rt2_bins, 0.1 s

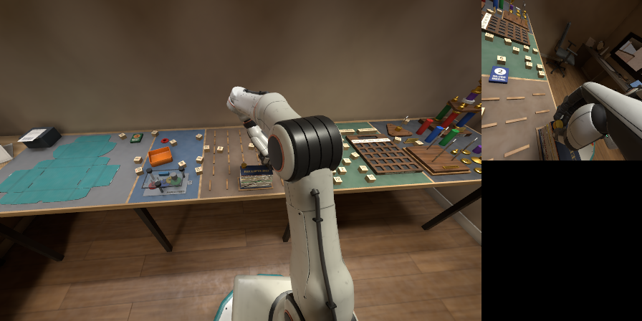R 588 58 879, 1 -1 -100, -58 -81 0, 14, tips 19 48 177, 35 84 178, 9 83 178, -14 61 80, -31 60 72. Base. Camera 24 161 1433, 72 2 -69, 3 -100 0

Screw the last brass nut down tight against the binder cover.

0 128 128 128 128 128 90 254 128 127 128 128 128 128 128 128 128 128 128 128 128 128 128 128 128 128
